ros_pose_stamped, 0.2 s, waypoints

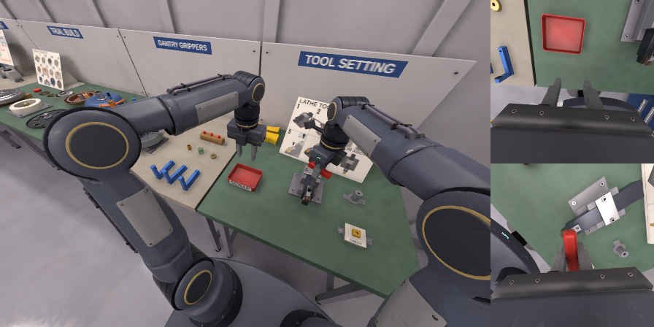R 473 -40 208, 0 0 -100, 90 -44 0, 17. L 420 200 241, 0 0 -100, 0 -100 0, 40. Base. Camera 46 34 627, 63 29 -72, 41 -91 0
right_pose: {position: {x: 0.4731, y: -0.0397, z: 0.2076}, orientation: {x: 0.848, y: 0.529, z: -0.002, w: 0.002}}
right_gripper: {position: 0.0172}
left_pose: {position: {x: 0.4201, y: 0.2002, z: 0.2412}, orientation: {x: 1.000, y: 0.001, z: -0.002, w: 0.000}}
left_gripper: {position: 0.0397}
base: {forward: 0.0000, left: 0.0000, turn_left: 0.000}

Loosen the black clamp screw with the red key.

right_pose: {position: {x: 0.4733, y: -0.0395, z: 0.2029}, orientation: {x: 0.848, y: 0.529, z: -0.004, w: 0.000}}
right_gripper: {position: 0.0002}
left_pose: {position: {x: 0.4203, y: 0.2002, z: 0.2412}, orientation: {x: 1.000, y: 0.001, z: -0.002, w: 0.000}}
base: {forward: 0.0000, left: 0.0002, turn_left: 0.000}
